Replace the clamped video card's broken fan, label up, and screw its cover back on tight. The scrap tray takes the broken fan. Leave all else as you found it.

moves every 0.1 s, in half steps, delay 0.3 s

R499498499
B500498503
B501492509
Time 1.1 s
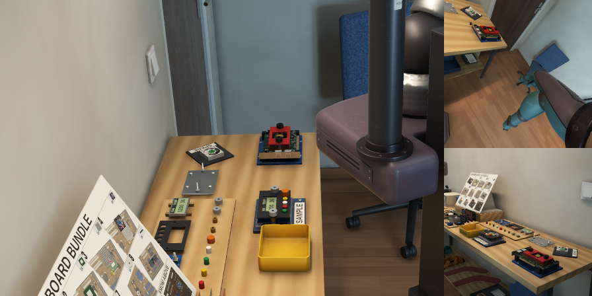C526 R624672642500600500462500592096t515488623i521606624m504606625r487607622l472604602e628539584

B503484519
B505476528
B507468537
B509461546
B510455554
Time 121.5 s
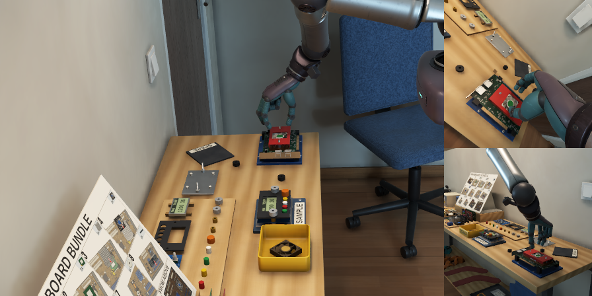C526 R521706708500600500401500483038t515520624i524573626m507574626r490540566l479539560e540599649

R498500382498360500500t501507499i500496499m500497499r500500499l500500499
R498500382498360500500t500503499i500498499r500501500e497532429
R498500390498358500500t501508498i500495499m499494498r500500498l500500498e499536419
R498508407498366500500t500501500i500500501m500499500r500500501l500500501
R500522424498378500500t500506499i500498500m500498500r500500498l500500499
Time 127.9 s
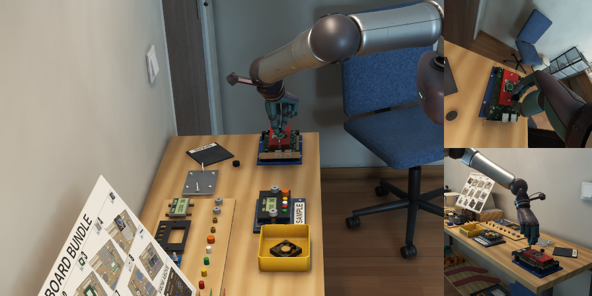C526 R520706700500600500540500592011t515533624i524560625m506560625r490542556l478542551e547613604

R501508502
R503518503
R503526503
R503528503
R501524502
R501520502
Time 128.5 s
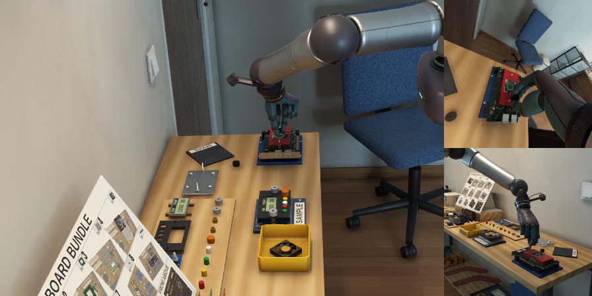C526 R520707701500600500540500592011t515533624i524560625m506560625r490542556l478542551e547614605

hold
R504506501
hold
hold
hold
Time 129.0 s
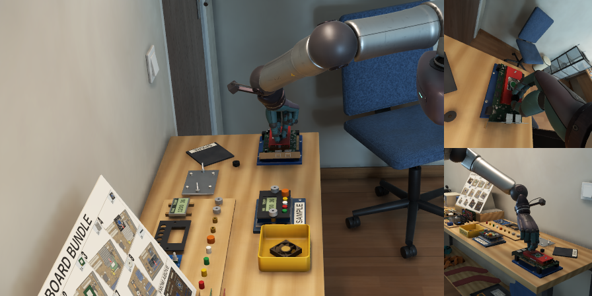C526 R520712701500600500540500592011t515533624i524559625m506559625r490542556l478542551e547617605

R502500500500522500500t503516495i499493498m499493497
R502500500500550500500t503519493i499492497m499492496
R500502500500588500500t503519493i498491497m500491496
R501502502500618500500m500492497r500501500
R501500502500638500500t503518494
R501500502498650500500
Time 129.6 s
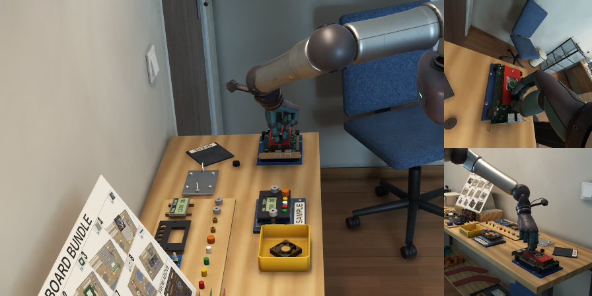C526 R520712701500600500554500584010t515534624i524559625m505559624r490542556l478542551e546619606

R501500502498654500500
R503500505498656500500
R503500503498656500500
R503500503498656500500
R503500503496656499500
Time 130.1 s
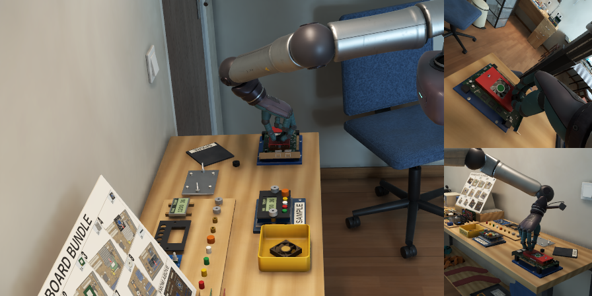C526 R520712701499600501600501499010t514534624i524559625m506559625r490543556l478542551e539624628

R503500503498656501500
R503500503498658501500
R503500503498658501500
R504500501498658501500
R504500501500658502500
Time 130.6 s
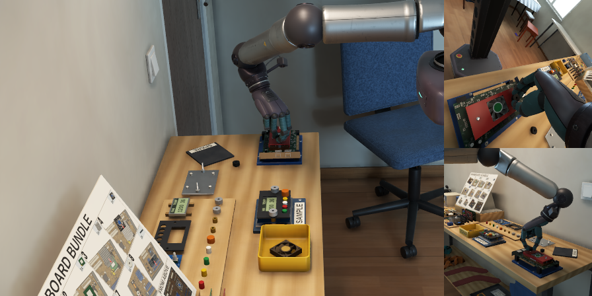C526 R520712701500600501544501410010t514534624i524559625m506559625r490543556l478542551e537621653

R504500501500658500500e505438479
R504500501500658500500
R504500501500656500500
R504500501500656500500e509438436
R504500499500656500500
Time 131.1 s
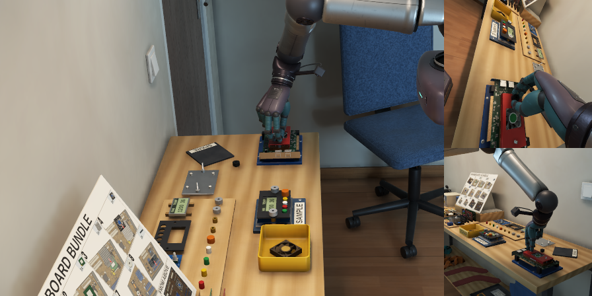C526 R520712701500600500437500422010t515534624i524559625m506559625r490543556l478542551e539608657

R504500499502656500500e515448405
R502500499502656500500
R502500499502656500500e522464392
R502500500500656500500
R502500500500656500500
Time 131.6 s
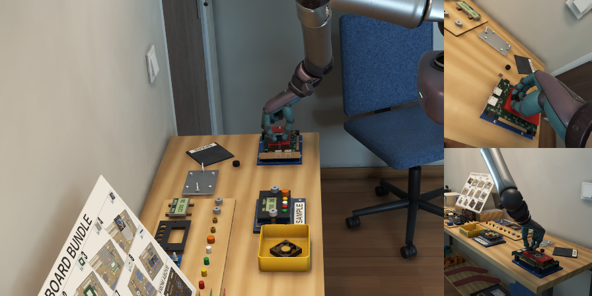C526 R520712701500600500403500523010t516533624i524559625m506558624r490543556l478542551e541595644

R502500500500656500500
R502500499500656498500e502530449
R500502498500656498500
R500500500500656498500
R500500500500656498500t501520493m500494497
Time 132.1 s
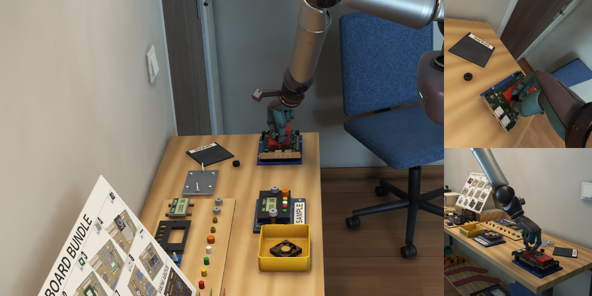C526 R520712701499600500479500598010t515533624i523558625m506557624r490543556l478542551e545590625

R500500500500654498500e469558579
R500502502500650498500
R501500502498644500500t502515495i499494498m500495498
R501500502498622500500t501505499i500498499m500498499
R501500502498592500500t501499500i500501500m500501500
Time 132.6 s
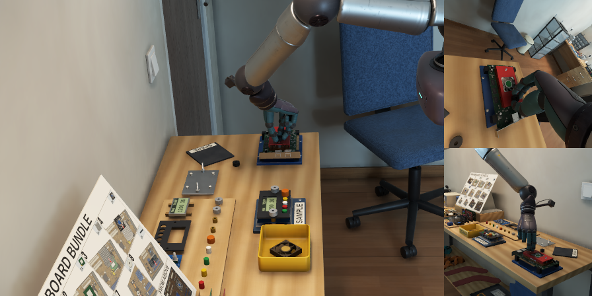C526 R520712701499600500579500561010t514533624i524558625m506558624r490543556l478542551e541600628

R501500502498536500500t501497500i500503500m500503500
R501500502498480500500t501495500i500505500m500505500
R500498500500424500500t501492500i500510500m500510500r500500503l500499501
R500498500500386500500t501494500i500508500r500498506l501498505
R500498498500362500500t500497500m500505501r500496505l500498504
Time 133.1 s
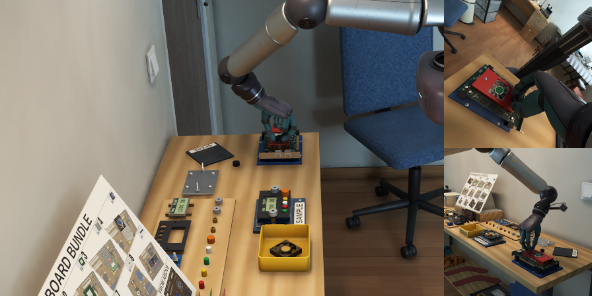C526 R520712701500600500600500499015t514530624i524561625m506560625r490543556l478542551e538607645

R502496500500350500500i500501501r500498505l501499506
R502496500502344500500r500501503
R502496500502342500500t500501500m501499500r500501503l501500504
R502498499502342500500r500500502l500500502
R502498499502342500500
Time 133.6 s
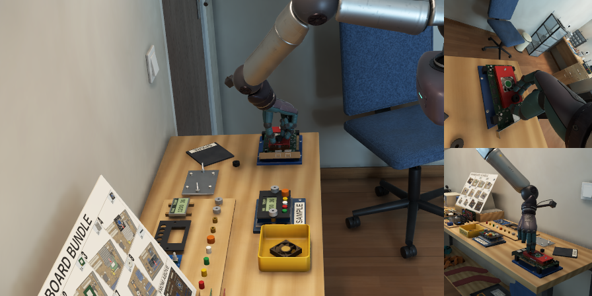C526 R520713701500600499567501574030t515524624i524569625m506569626r490540563l478539557e541600629

R502498499500342500500r500499501
R502498499500342500500e491486564
R502498499500344502500
R503500497498344501500e479520596
R505500497498344501500
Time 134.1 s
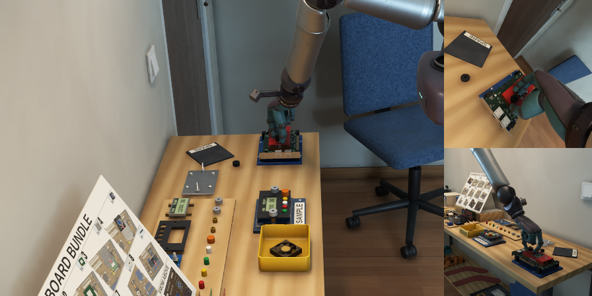C526 R520712701501600500462500592029t515525624i524569626m507569625r490540566l478539559e545591624

R507500498498342501500e480544606
R506498499498342501500
R508498502498344500500
R507498504498344500500e490564574
R507500504496344499500e491572555
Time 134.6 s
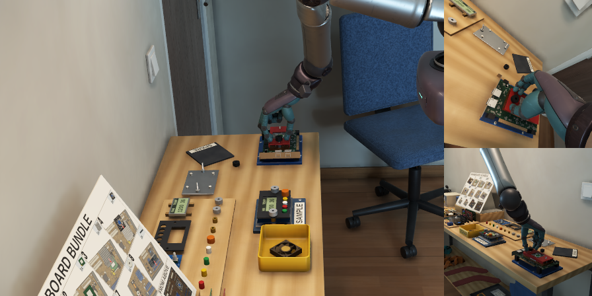C526 R520712701500600501400500505029t515525624i524569626m507569625r490540566l478539559e541594643

R505500503496342499500e492574541
R505500503499342498500
R503498503498344500500
R503498503498344500500
R501498502499346498500
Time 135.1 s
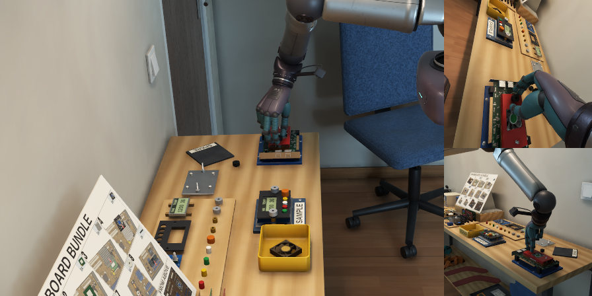C526 R520712701500600501452500412029t515525624i524569626m507569625r490540566l478539559e539607657

R500498500500346498500
R499498498500346500500
R499498498500346500500
R500500498500346500500
R500498498500346498500t500501500i500498500m500499500
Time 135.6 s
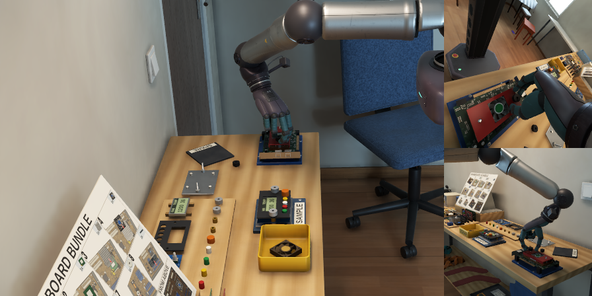C526 R520712701500600500549500413029t515525624i524569626m507569625r490540566l478539559e538619655

R500498498502344499500t500505499i499495499m499497499r500500499e517510352
R502498499502344499500t500503500i500497500m500497500r500501500
R502498499502348500500t500506499i500496499m500497499
R504496499502354500500t500502500i500496500m500496500r500500501
R504496499502376500500t500503500i500495500m500496500
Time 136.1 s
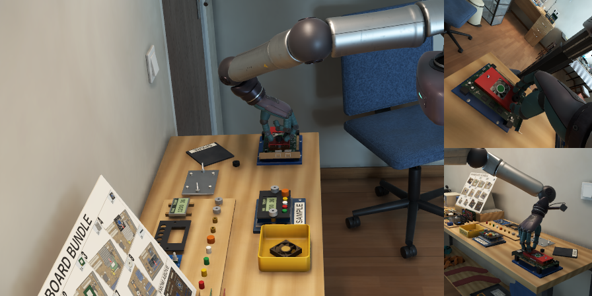C526 R520713701499600500598501517024t515527624i523566625m506567625r490540565l478539559e538622631

R506496499502404499500i500496501m500496501
R504496501502442500500t500503500i500496500m500496500
R504498501502472500500t500501501m500501500
Rt500506498i499495498m500497498r500500499
Rt501514496i499492497m500494497r500500497l500500497
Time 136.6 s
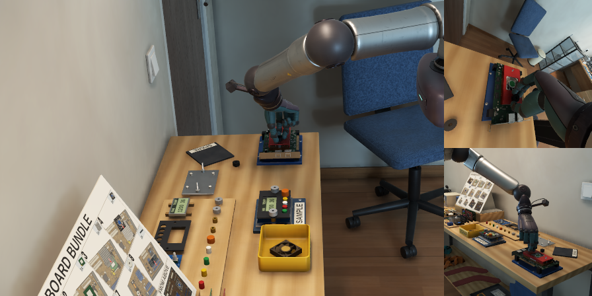C526 R520712701500600499547500588015t515531624i524561626m506562626r490540566l478539559e545617608

Rt501516494i498491497m499492497l501500497
Rt500512496i499493497m499495498r500500497
R502500500500512500500t500512496i498492497m500494498r500500497l501501498
R502500500500534500500t500513496l501500498
R501500502500568500500t500514496i498491498m500493498r500500497l500500498
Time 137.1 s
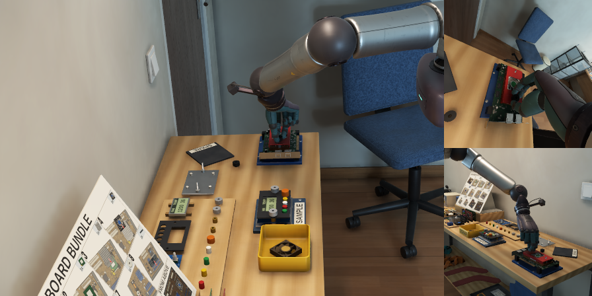C526 R520712701500600500540500592012t516533624i524559626m506560625r490540564l479539557e546615606

R501500502500602502500r500500497l500500498
R501500502500628502500i499491497l500500498
R501500502498644500500t503516495m499492497r500501497l500501498
R501500502498652500500t504518494i498491497m499490496l500501498
R503500503498654500500i498491497
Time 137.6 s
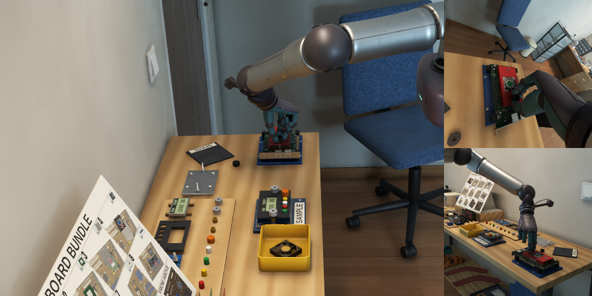C526 R520712701500600501574500568011t514533624i524559626m506561625r490540559l479540554e544620611

R503500503498654500500m500491496r500501499l500501499
R503500503498656501500i498490496
R503500503498656501500
R503498503498656501500r499501499
R503498503498656501500
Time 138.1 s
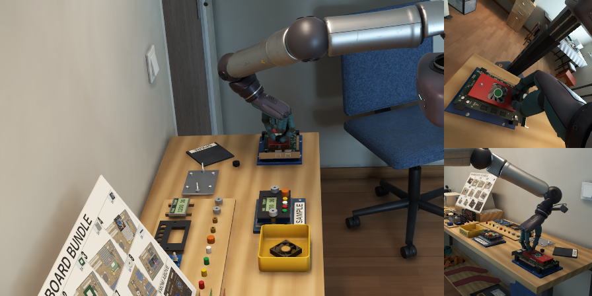C526 R520712701500600501594500467010t514534624i525558625m506559625r490541557l478541551e537624638

R503500503498658501500
R503500503500658502500t506518493i497492497r500501499
R504500501500658502500
R504498501500658500500
R504498501500658500500e507434471
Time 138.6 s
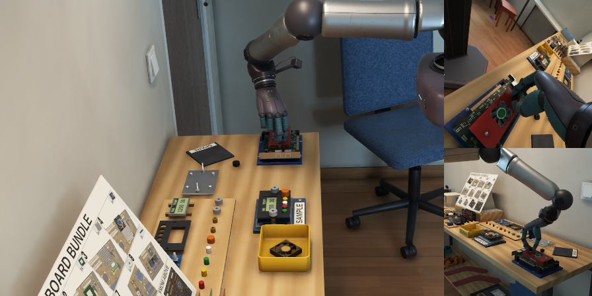C526 R520713701500600500511500401010t513534624i525557625m506560625r490542556l478542551e538617657

R502498500500656500500t504517494i498489496
R504500499502654500500
R504500499502654500500e512438427
R504500499502654500500
R504498499500656500500e516452399
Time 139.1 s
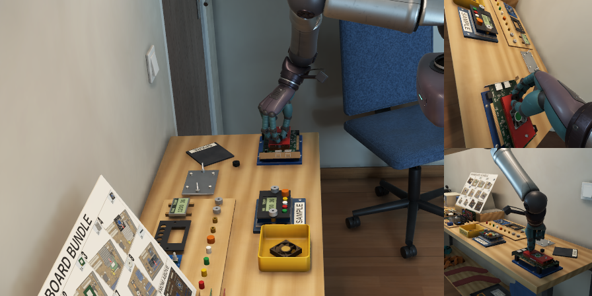C526 R520713701500600500415500448010t516534624i524559626m506559625r490543556l478542551e540604655

R504498499500656500500
R502498500502656500500
R502498500502656499500
R502500500500656498500t501519493m500494497
R502500499500656500500e507522436
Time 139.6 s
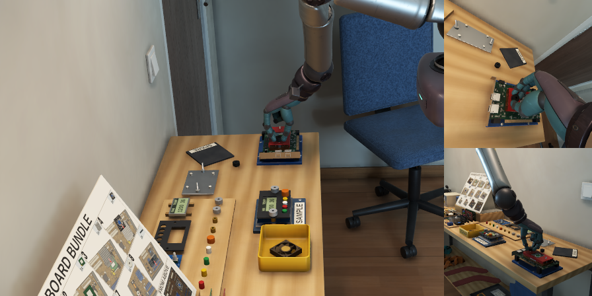C526 R520713701500600499416500554010t516533624i524559625m506558625r490543556l478542551e543592638

R500500498500654500500
R500498500500654498500
R500498500500654498500
R500500500500654498500
R500500502499652498500
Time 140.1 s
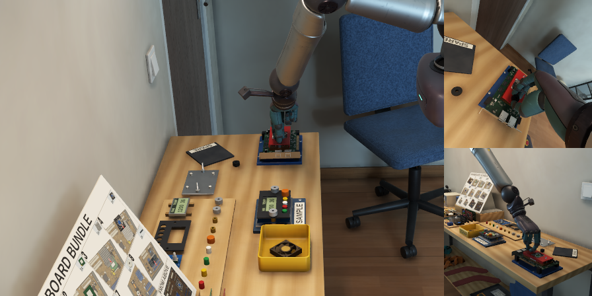C526 R520713701499600500512500599010t515533624i524558625m506558624r490543556l478542551e545592623

R501498502499650498500
R501498502499634498500t502509497i499495498m500496498
R501498502499610498500t501500500i500499500m500499500
Rt500498500i500502500m500502500
R501498502498508500500t500496500i500504500m500504500
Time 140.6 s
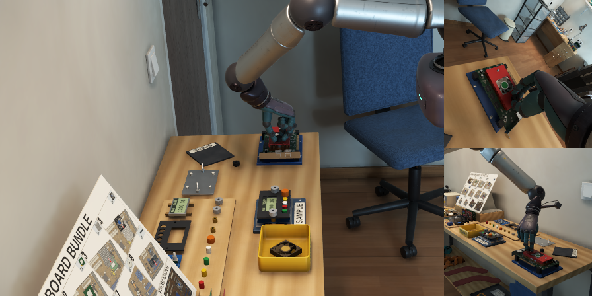C526 R520713701499600501594501533010t514533624i524558625m506559625r490543556l478542551e540604633

R500498502498450501500t500493500i500511500m500509500r500499502l500499501
R500498500500402502500t501493500i500510500m500509500r500498506l500500503
R500498500500372500500t501497500i500506500m500506500r500499504l501498505
R502498499502354500500m500502500r500497504l500499503
R502496500502346499500r500499505l501498504
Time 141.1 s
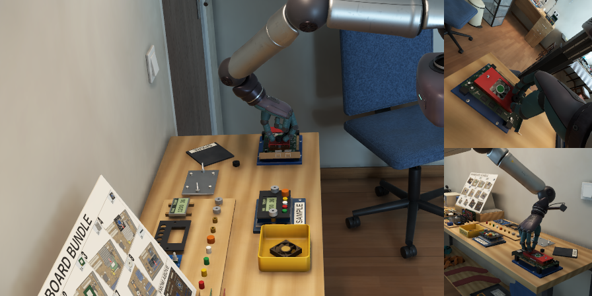C526 R520713701500600500599500514024t514527624i524566625m506565625r490542557l478541552e538608643

R502496500502344500500t500500501
R502496500502342499500r500501504l501499503
R502498499500342500500
R503498497500342500500l500500501
R502498499500342500500e497472557
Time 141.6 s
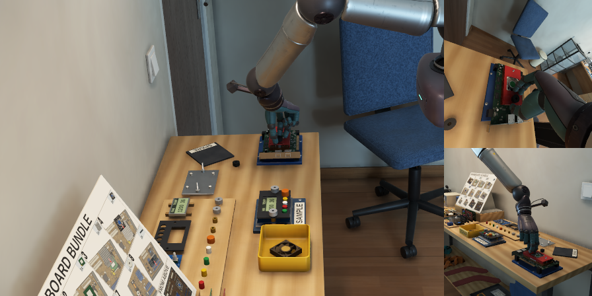C526 R520713701500600500539500592029t515525624i524569625m506569625r490540565l479539558e543598623

R503498497500342502500
R503500495500342502500
R505500495498342501500e480524606
R505500497498342501500
R506500499498342501500e483548605
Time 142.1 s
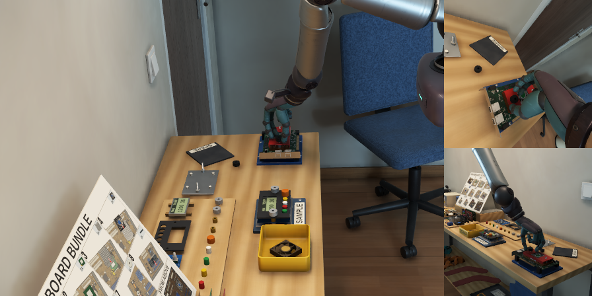C526 R520712702501600501434500575029t515525625i524569625m506569625r490540566l479539559e545590629

R506500501498342501500
R508500502498344500500
R508498502498344500500e489568563
R507498504498344500500
R505498503499342498500
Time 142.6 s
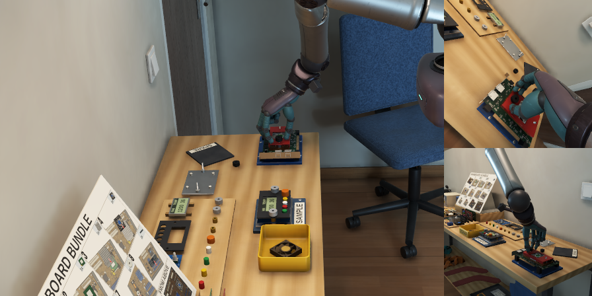C526 R520713701500600501404500472029t515525625i524569625m506569625r490540566l479539559e541597650

R505500503499342498500
R504500501499344498500
R502498500499346498500
R500498500499346498500
R500498500500346500500
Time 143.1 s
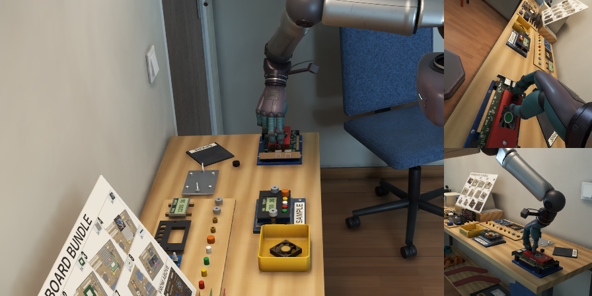C526 R520713701499600501484501401029t515525625i524569625m506569625r490540566l479539559e539610659

R500498498500346500500
R500498498500346500500
R499498498500344498500
R500498498500344498500t500504499i499499500
R500498498500344498500t501510497i499496499m500497499r500500498l500500499
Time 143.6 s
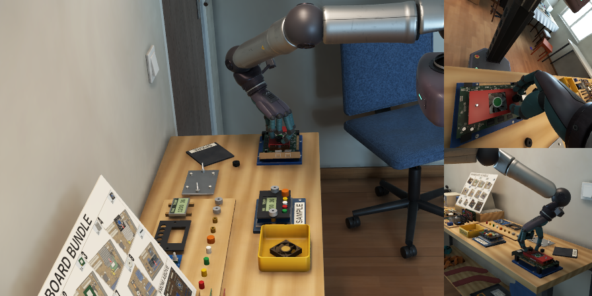C526 R520713701499600500575501434029t515525625i524569625m506569625r490540566l479539559e537620650

R502498499502346500500t500502499i500499500m500501500r500499500l500500501
R502498499502350500500t500505499i500498500m500498500r500500499l500500499
R504498499502366500500t500508498i500496499m500496499r500500497l501501498
R504496499502390499500t501515496i499493498m500493498
R506496499502422500500t501514496i499493498m500493498r500500497l501501497
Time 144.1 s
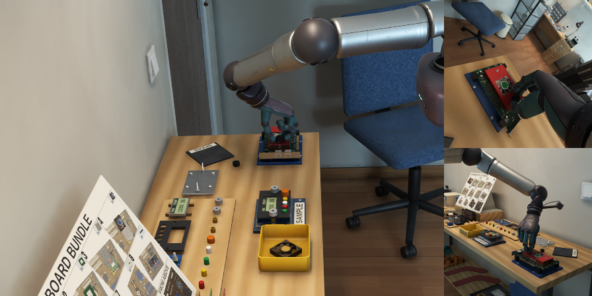C526 R520713701500600499587501549022t515530623i524567625m506569624r490540565l478539559e540620623

R508498502502456500500t501513496i499495499m500495499r500500497
Rt500512496i499494499m500495499l500500498
R507498504t499513496m500494499r500500497l500500498
Rt499514495i500494498m500495498l500500498
Rt499515495i500493498m500494498r500501497l500501498
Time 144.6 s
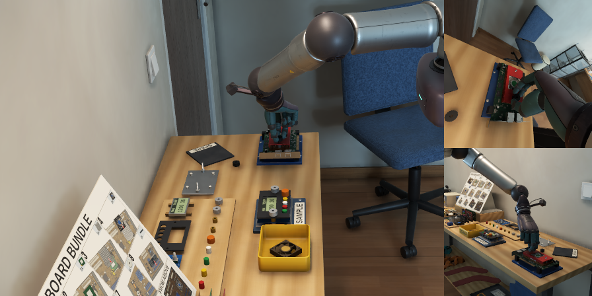C526 R520713700501600499540500592012t517536623i523562624m506563624r490540561l479540555e546613608

R507498504501506502500l500501498
R505500503500526502500l500501498
R505500503500552502500r500501499
R505500505500588502500
R505500505500618502500
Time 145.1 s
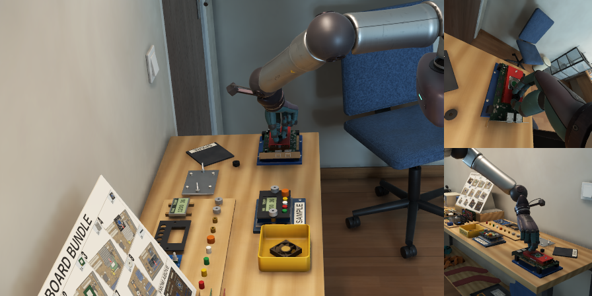C526 R520712700501600500540500592011t517536623i524561624m506562624r490541557l478541552e546613608

R505500503500642500500t500516494r499501499
R505500503500652500500
R505500503500658500500
R505500503500658500500
R506500501498658500500
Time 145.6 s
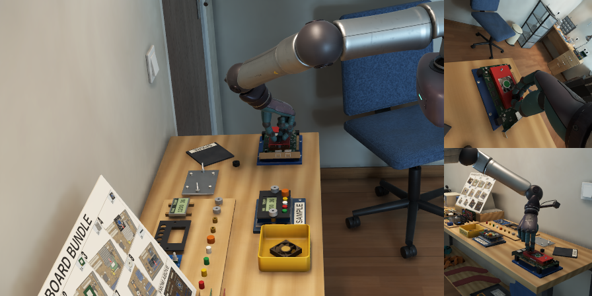C526 R519713701500600500590500543011t516536623i524560624m506563624r490542556l478541551e541620618

R506500501498658501500
R506500501498660501500
R506500499498660501500
R504500499498660501500
R502500499498660501500
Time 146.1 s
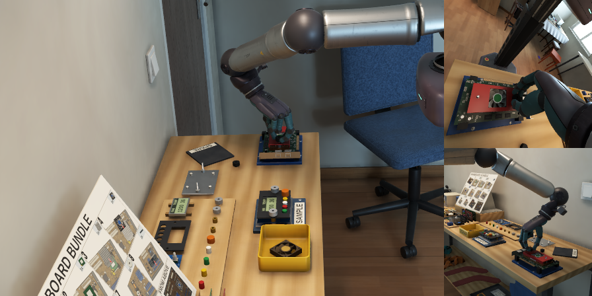C526 R520713702500600501579501439011t515536623i524560624m506563624r490542556l478541551e537622647

R502500499498660501500
R502500499500660502500t503516494i499496499m500492497r500501500e508438500
R500498498500658502500t503514495i499497499m500493497l500501500
R500498498500656500500t503516494i498495498m499492497
R500498498500656500500t501516494e508436449
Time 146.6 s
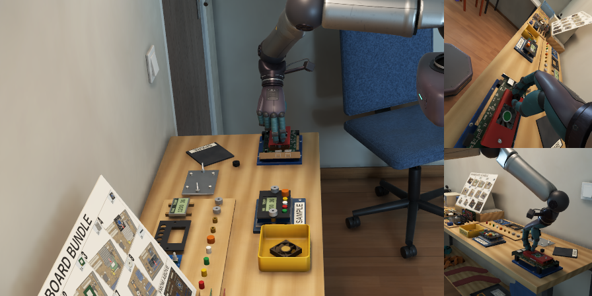C526 R521713702500600500478500403011t515536623i524560624m506563624r490542556l478541551e539612659

R500500498500656500500m499494498
R500500500502656500500m500495498
R500498500502656500500e514448407
R501498502502656500500
R501498502502656500500
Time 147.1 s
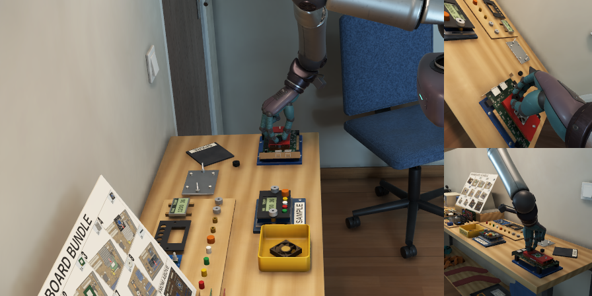C526 R521713701500600500402500478011t518535623i523560624m505561624r490543556l478542551e541599652

R501498502502656500500
R501498502502658500500
R501498502500658500500t499518493i500496499
R503500503500658500500e502536441
R503500503500656500500t498518493
